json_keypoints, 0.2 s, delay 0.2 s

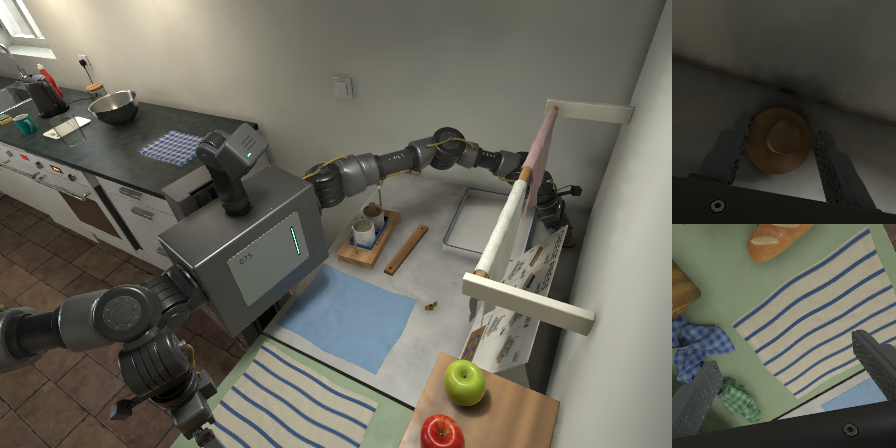R 360 -331 332, 0 0 -100, -98 19 0, 110. L 579 785 41, 55 16 -82, 29 -96 1, 54. Base. Camera 807 -317 1026, -59 47 -66, 71 69 -14
{"right": {"points": [359.3, -330.8, 451.7, 423.5, -342.7, 331.8, 295.8, -318.3, 331.5]}, "left": {"points": [512.9, 765.5, 139.6, 589.7, 750.0, 41.5, 568.0, 820.5, 41.1]}, "base": [0.0, 0.0, 0.000]}

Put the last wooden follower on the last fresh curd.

{"right": {"points": [359.2, -330.9, 451.7, 423.4, -342.8, 331.8, 295.7, -318.4, 331.5]}, "left": {"points": [513.1, 766.6, 139.6, 588.7, 755.6, 41.5, 569.6, 817.5, 41.3]}}
